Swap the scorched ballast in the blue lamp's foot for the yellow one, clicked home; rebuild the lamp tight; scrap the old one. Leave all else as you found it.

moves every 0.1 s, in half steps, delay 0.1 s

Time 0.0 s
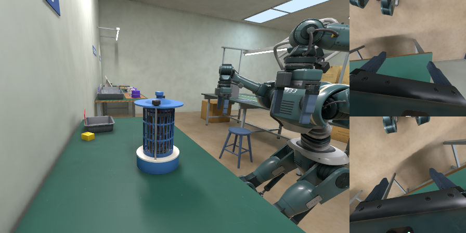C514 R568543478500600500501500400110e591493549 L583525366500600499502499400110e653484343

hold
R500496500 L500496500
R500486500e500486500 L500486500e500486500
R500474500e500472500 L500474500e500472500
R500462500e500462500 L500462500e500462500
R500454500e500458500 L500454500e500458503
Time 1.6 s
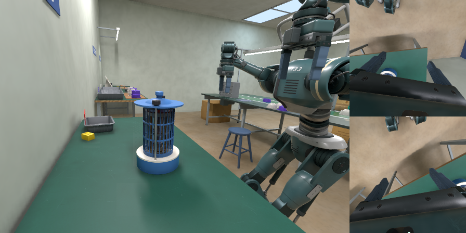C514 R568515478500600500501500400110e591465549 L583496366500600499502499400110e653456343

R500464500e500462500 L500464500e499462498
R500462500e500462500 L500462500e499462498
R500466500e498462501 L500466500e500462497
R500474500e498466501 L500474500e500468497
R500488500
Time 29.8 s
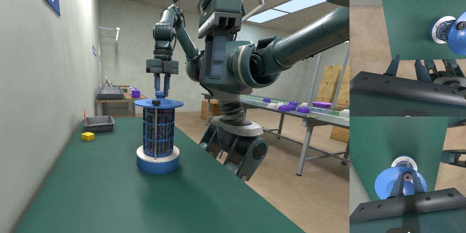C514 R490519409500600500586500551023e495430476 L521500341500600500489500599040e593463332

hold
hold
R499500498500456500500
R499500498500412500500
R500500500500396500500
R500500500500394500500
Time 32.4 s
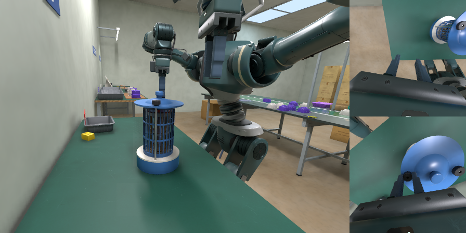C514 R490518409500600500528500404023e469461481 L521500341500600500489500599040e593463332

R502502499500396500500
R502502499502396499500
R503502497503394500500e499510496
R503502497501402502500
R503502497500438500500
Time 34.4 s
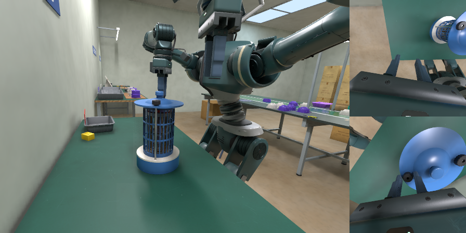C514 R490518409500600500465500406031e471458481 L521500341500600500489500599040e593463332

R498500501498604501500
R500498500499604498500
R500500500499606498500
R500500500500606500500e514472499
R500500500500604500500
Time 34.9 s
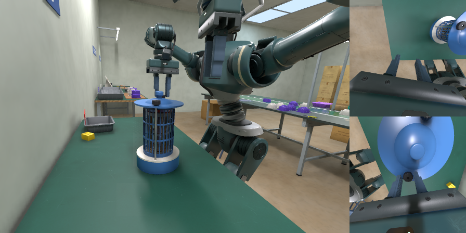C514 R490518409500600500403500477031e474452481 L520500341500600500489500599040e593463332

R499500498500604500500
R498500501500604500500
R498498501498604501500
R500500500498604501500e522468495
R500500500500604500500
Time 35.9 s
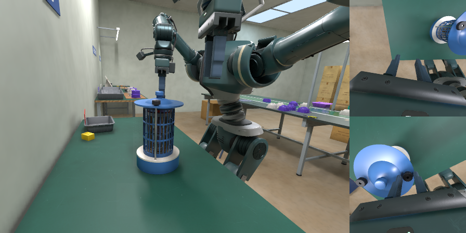C514 R490518409500600501516499599031e485437479 L521500341500600500489500599040e593463332

R500498500497604500500e538468493
R498500501499604498500
R500500500500596500500
R499500498500560500500
R500500500500520500500
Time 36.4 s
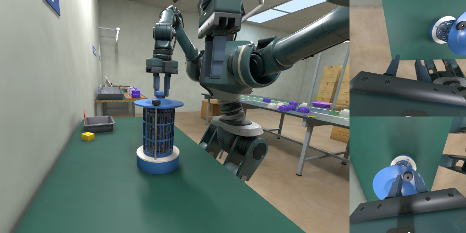C514 R490518409500600500584500554031e494431476 L521500341500600500489500599040e593463332

hold
R500500500500500500469
hold
hold
hold
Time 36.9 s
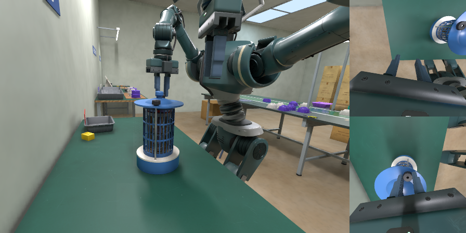C514 R490518409500600500585500552023e494430476 L521499341500600500489500599040e593463332

hold
hold
R499500498500456500500
R500500500500412500500
R500500500500396500500
R500500500500396500500
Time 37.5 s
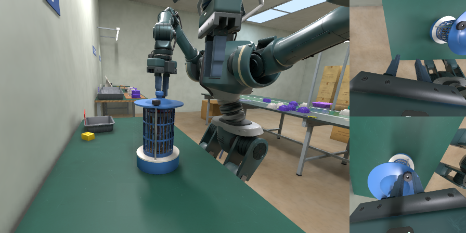C514 R490518409500600500548500588023e488434478 L520500341500600500489500599040e593463332

R500500500500396500500
R500500500500394500500
R500500500501396502500
R502500499501396502500
R502500499500394500500
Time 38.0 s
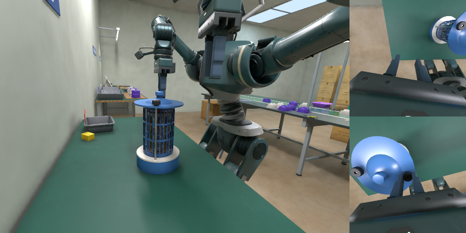C514 R490518409500600500454500589023e480442480 L521500341500600500489500599040e593463332

R502500499500396500500
R502502499501394502500e483524501
R502502499503396500500
R502502499503396500500
R502502499500396500500
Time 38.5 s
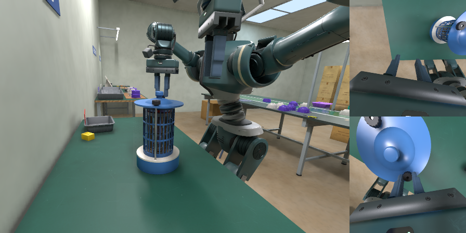C514 R490518409500600500401500511023e475450481 L521500341500600500489500599040e593463332

R502502499500394500500
R502502499500394500500e492520499
R502502499500396500500
R502502499500394500500
R502502499500396500500
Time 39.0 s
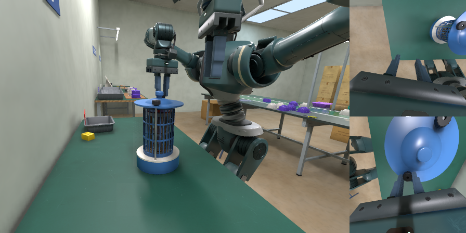C514 R490518409500600500436500423023e471456481 L521500341500600500489500599040e593463332

R502502499500396500500
R502502499500394500500
R502502499500394500500
R502502499501396502500e497512497
R502502499501396502500
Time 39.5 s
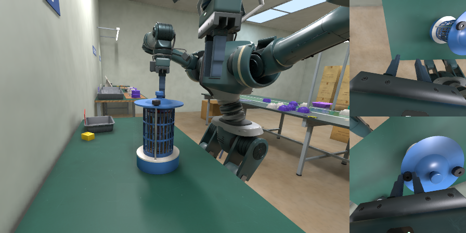C514 R490518409500600500528500404023e469462481 L521500341500600500489500599040e593463332

R503502497500396500500
R503502497502394499500
R503502497500394500500
R503502500500402500500
R503502497500438500500
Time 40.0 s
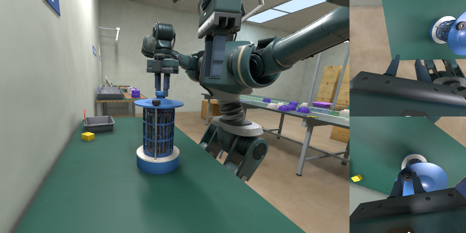C514 R490518409500600499595500468023e468467481 L520500341500600500489500599040e593463332

R503502497501478502510
R503502497500496500508
hold
hold
R500500503500508500500
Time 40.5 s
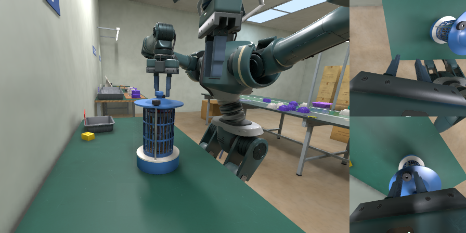C514 R490518409500600500597500478031e468467480 L521500341500600500489500599040e593463332

R501500502501544502500
R500500500500582500500e504480502
R500500500500600500500
R500500500500604500500
R500500500500604500500
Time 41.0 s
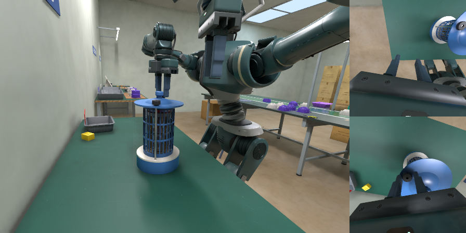C514 R490518409500600500559500420031e469463481 L521500341500600500489500599040e593463332

R499498498500606500500
R500500500500606500500
R500500500498604501500e507478502
R500500500498604501500
R500500500500604500500
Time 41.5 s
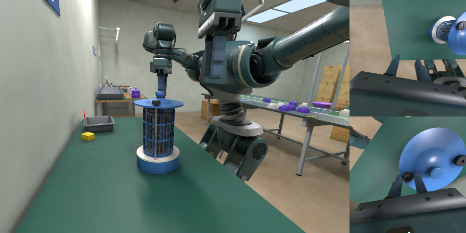C514 R490518409499600500466500406031e471458481 L521500341500600500489500599040e593463332

R500500500499604498500
R498500501498606501500e511472504
R498500501500604500500
R500498500500604500500
R500498500500604500500
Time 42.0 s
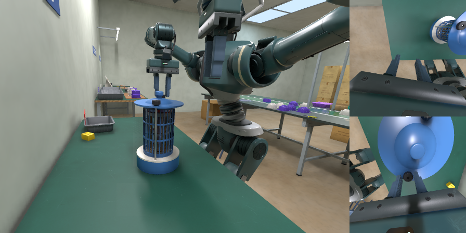C514 R490518409500600500403500476031e473452481 L521500341500600500489500599040e593463332

R500500500498606501500
R500500500498606501500e517470499
R500500500500604500500
R500500500499604498500
R499500498500604500500
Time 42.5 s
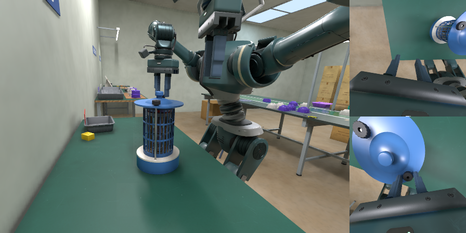C514 R490518409500600500426500567031e477445481 L521500341500600500489500599040e593463332

R500500500500604500500e526468494
R500500500498604501500
R500498500498606501500
R498498501500606500500
R498500501500604500500
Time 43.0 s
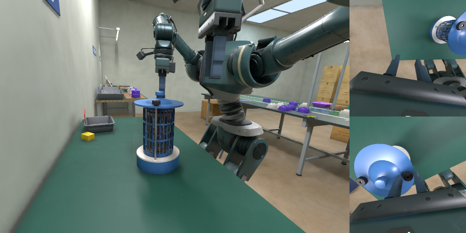C514 R490518409500600500516500599031e485437479 L521500341500600500489500599040e593463332

R500500500499604498500
R500500500499604498500
R500500500500596500500
R499498498500560500500
hold
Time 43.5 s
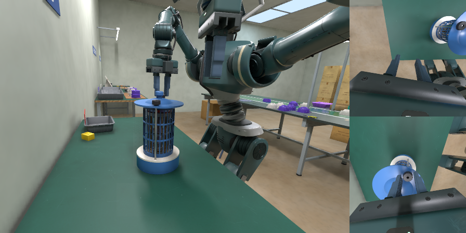C514 R490518409500600500584500554031e492431477 L521500341500600500489500599040e593463332

hold
R500502500500500500469
hold
R500500500
hold
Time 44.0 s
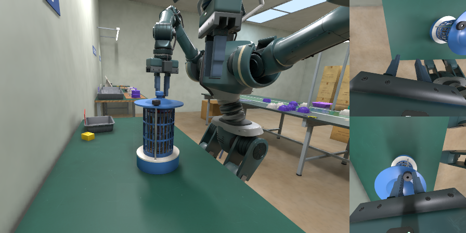C514 R490518409500600500585500552023e493431477 L521500341500600500489500599040e593463332

hold
hold
R500500500501454502500
R500500500501408502500
R500500500500394500500
R500500500500394500500
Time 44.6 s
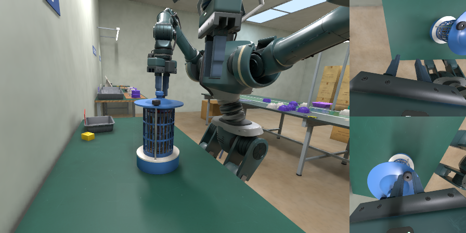C514 R490518409500600500547500589023e487435478 L521500341500600500489500599040e593463332

R500500500500392500500
R500502500500392500500
R500502500500394500500e477526503
R500502500501394502500
R500502500501392502500
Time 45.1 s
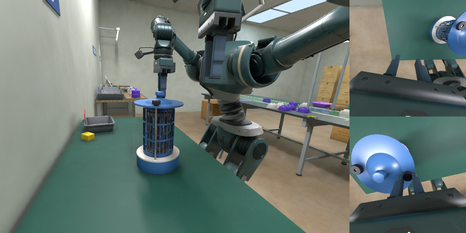C514 R490518409500600500450500587023e479443481 L521500341500600500489500599040e593463332

R502502499503390500500
R502502499503390500500
R502502499500392500500
R502502499500392500500
R502502499500392500500e489522499
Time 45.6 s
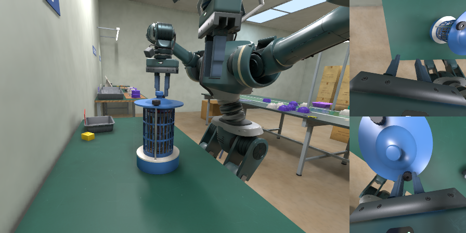C514 R490518409500600500400500503023e474451481 L521500341500600500489500599040e593463332

R502502499500392500500
R502502499500392500500
R502502499500392500500
R503502497501392502500
R503502497501392502500
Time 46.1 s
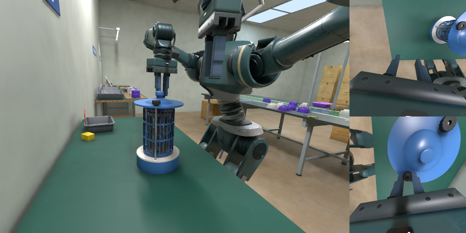C514 R490518409500600500444500417023e471457481 L521500341500600500489500599040e593463332

R503502497500390500500e495518497
R504502499502392499500
R504500499502392499500
R504500499502392499500
R503498497502392499500
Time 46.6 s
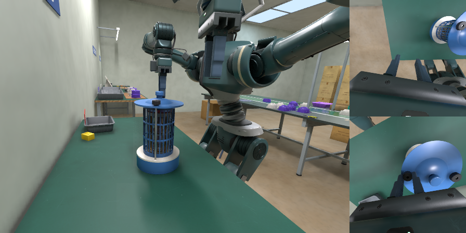C514 R490518409500600500541500409023e469463481 L520500341500600500489500599040e593463332

R502498499502392499500
R502498499500398500500e497508500
R503498500500438500500
hold
R502500499500496500500
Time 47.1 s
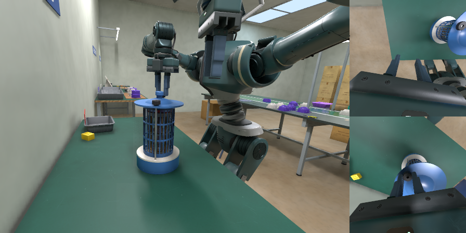C514 R490517409500600500589500455023e468465481 L521500341500600500489500599040e593463332

hold
hold
R498480501500502500500 L482506519500508500500
R493462503499506498500 L463510543500516500500e462480500
R470466514499516498500 L445514562498524501500e440478499
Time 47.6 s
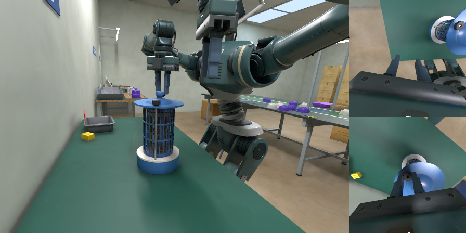C514 R489513409500600500589500454023e469463481 L517501345500600500495500600040e589460332

R446482526500526500500 L434520574500530500500e423480500
R432498534500532500500 L429522581500534500500e414474508
R429510537500536500500 L429520581500532500500
R426518536501536502500 L432518578501532502500
R426524536501536502500 L434518574501530502500
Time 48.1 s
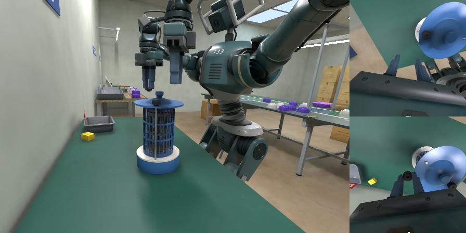C514 R472513417500600500572500430023e465464492 L498506366500600499524501597040e566453335

R428538535500536500500 L445516560500524500500e430476528
R430554534500536500500 L461510544500518500500
R437570530500532500500 L481506521501510502500
R449582526500526500500 L494502505
R458592521498520501500
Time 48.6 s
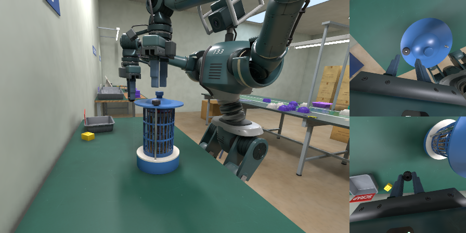C514 R454529426501600500547500412023e461473501 L489509376500600500538500593040e554450340

R467598516500516503500
R476602512501512502500
R481602508500508500500
R487604506500506500500e501548494
R491602505498504501500e502548493
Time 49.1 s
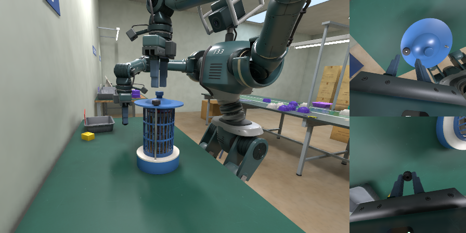C514 R447557429500600501537500407023e460486501 L489509376500600500538500593040e554450339

R497596503e504546489
R498582501
R500560500
R500536500
R500516500
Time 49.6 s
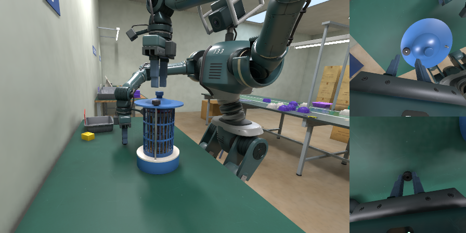C514 R447576429500600500536500407023e461496499 L489509376500600500538500593040e554449339

hold
hold
R500506500500502500513 L492514496
L485528494
R500504500 L486538496
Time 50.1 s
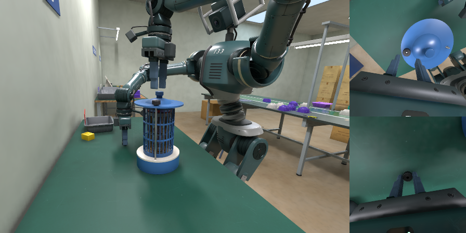C514 R447577429500600500535500406035e461497499 L487512376500600500538500593040e553451339

L494538499
L500534500
R500494500 L500528500500500500460
R500472500 L500516500e498500501
R501446502
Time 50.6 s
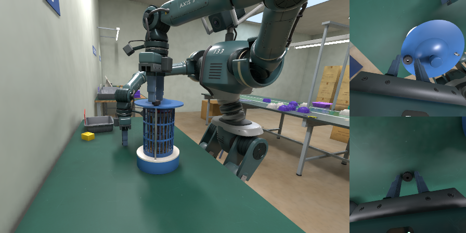C514 R447575429500600500535500406036e461495499 L487520375500600500538500593027e551454339

R504418505
R509404508502500499500
R517398512
R525398516
R533402522
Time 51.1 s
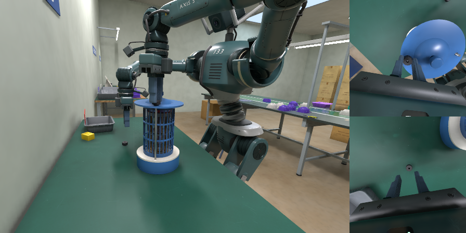C514 R451549432500600500536500407036e459482506 L487520375500600500538500593023e551453339

R539406525500500500504
R544410529
R550414534 L500498500500492500500
R556418537e510448535 L500498500500456500500
R560424539 L500498500500424500500
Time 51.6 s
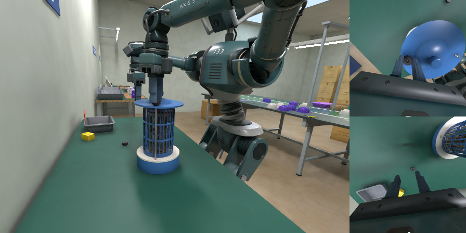C514 R463525441499600500536500407040e461469516 L487520375500600500525500597023e551453339

R562428542 L500498500500442500500
R562434542500500497500 L500498500500478500500
R553448534
R537468524
R520484512
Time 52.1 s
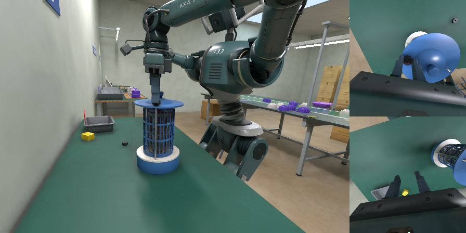C514 R478509451499600500536500407040e464461524 L487520375500600500499500600023e551452339

hold
hold
hold
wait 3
L501496502
hold
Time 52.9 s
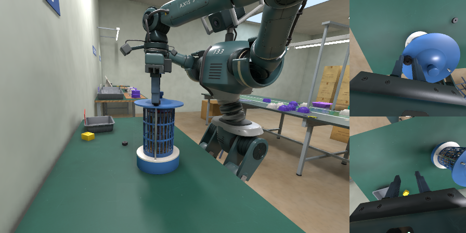C514 R478509451500600500536500407040e464460524 L487520375500600500499500600023e551452339

hold
R501500502
L500496500500492500500
L500496500500456500500e502486506
L500496500500418500500
L501496502498398501500
L501496502498396501500e502500499
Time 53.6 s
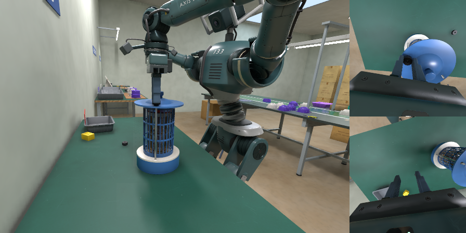C514 R478509451500600500536500407040e464460525 L487520375500600500458500591023e552450340

L501498502500398500500
L500498500501396502500
L500498503500396503500e502502499
L500496503498396501500
L498498501500396500500
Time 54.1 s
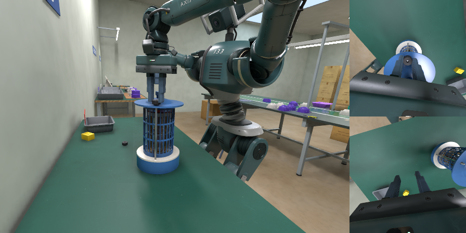C514 R478509451500600500536500407040e464460525 L487520375500600499401500517023e552450340

L498498501501396502500e502500499
L500498503500396503500
L501498502500394500500
L501498502500394500500e502502499
L500498500498396501500
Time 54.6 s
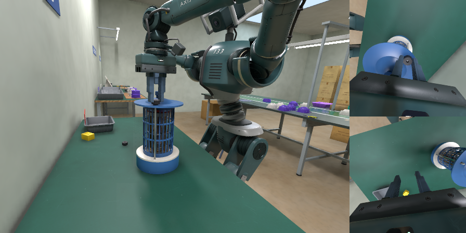C514 R478509451500600500536500407040e464460525 L487520375500600500431500427023e552450340

L500498500498396501500
L498498501498396501500e502500499
L498496501498394501500
L500498500500396500500
L500496500498396501500e500502500
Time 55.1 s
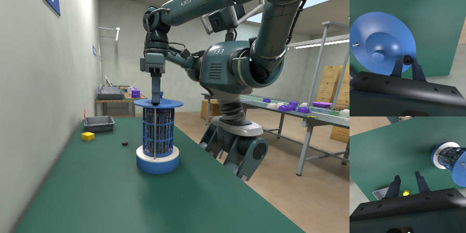C514 R478509451500600500536500407040e464460525 L487520375500600500522500402023e552449341

L500496500498396501500
L500496500500396500500
L500496500500396500500e500498500
L502496499500396500500
L502496499500398500500e502500499
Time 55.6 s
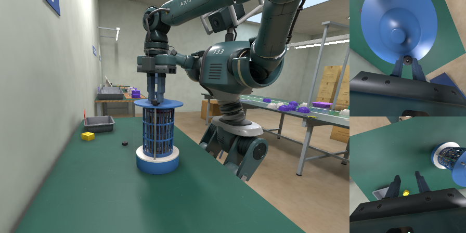C514 R478509451500600500536500407040e464460525 L487520376500600500593500463023e552450340

L502496499498394501500
L500496500498396501500
L500496500498396501500
L500496500498402501500
L502496499498440501500
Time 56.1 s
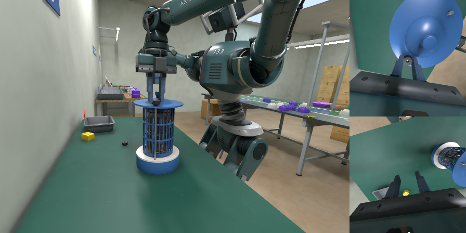C514 R478509451500600500536500407040e464460525 L487520375500600500582500557023e552447342

L500496500498480501510
L500498500500496500508
hold
hold
L500500500498508501500
